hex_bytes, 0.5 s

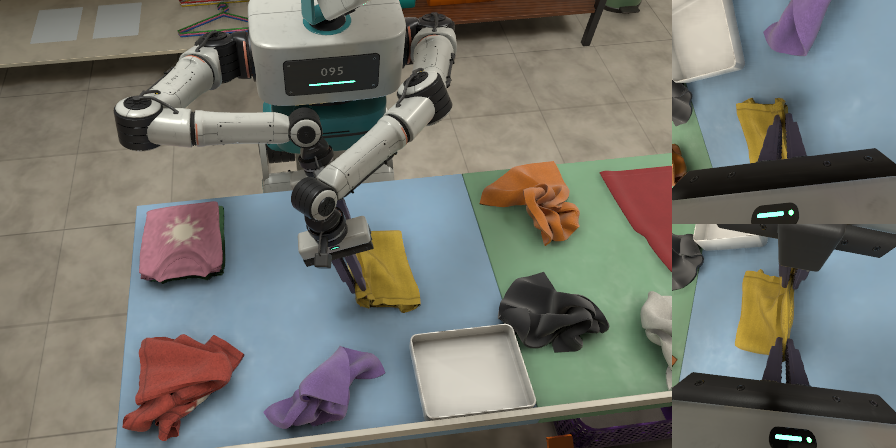R 13 1060 766, 30 90 -31, -95 28 -12, 7. L 32 1062 646, 29 95 -7, -95 29 -11, 8. Base. Camera 1115, -1 80 60, 100 1 0

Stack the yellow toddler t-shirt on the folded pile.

8357086CE7848027D4F747DF7136C877A8047F6F4D800800800
